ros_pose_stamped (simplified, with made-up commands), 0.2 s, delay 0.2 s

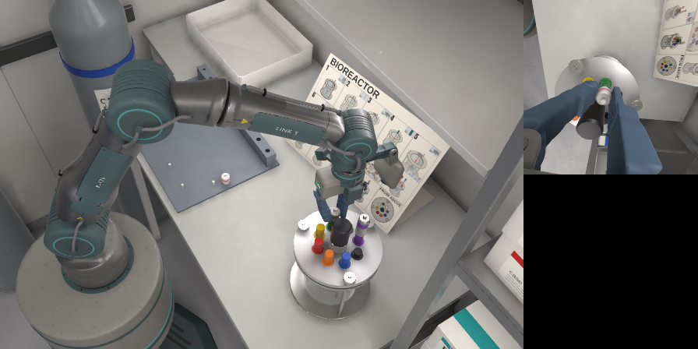R 372 -454 253, 0 0 -100, 81 -58 1, 21. Base. Camera -248 -668 1223, 50 34 -80, 56 -83 0
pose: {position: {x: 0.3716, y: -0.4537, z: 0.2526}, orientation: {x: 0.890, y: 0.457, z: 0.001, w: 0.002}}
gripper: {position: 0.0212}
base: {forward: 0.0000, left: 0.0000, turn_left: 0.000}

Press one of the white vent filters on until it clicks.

pose: {position: {x: 0.3714, y: -0.4531, z: 0.2560}, orientation: {x: 0.890, y: 0.457, z: 0.001, w: 0.003}}
gripper: {position: 0.0111}
base: {forward: 0.0000, left: -0.0002, turn_left: 0.000}
